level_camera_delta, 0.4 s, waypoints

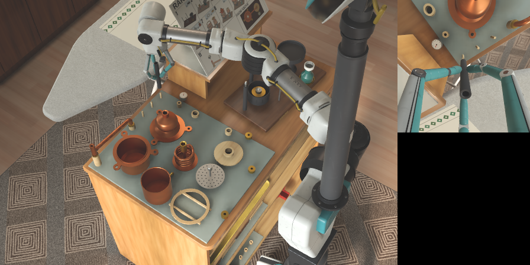R -210 1472 1315, -4 100 3, -99 -5 16, 11, tips 0 -11 199, 11 6 199, -11 6 199. Base. Camera 1615, -3 81 58, 100 4 0

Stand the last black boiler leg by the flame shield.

R498401501500500500489t500506498i492495497m508494497 B500500500
